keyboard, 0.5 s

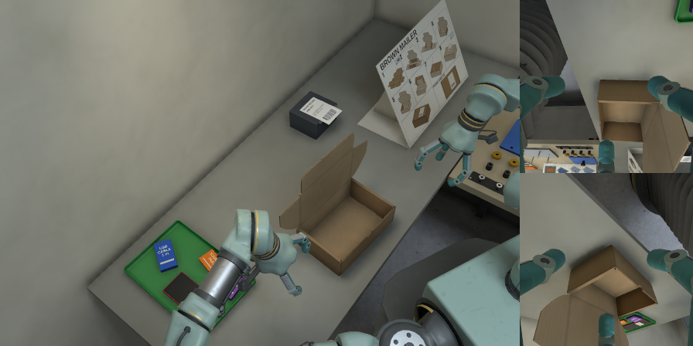R 379 1018 822, -33 94 -10, -36 -22 -90, 88, tips 0 -52 147, 45 26 147, -45 26 146. L -11 999 541, 28 94 19, -93 22 29, 89, tips 0 52 147, 45 -26 147, -45 -26 147. Base. Camera 1208, -6 77 63, 100 8 0

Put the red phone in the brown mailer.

B 16 75 -9.3
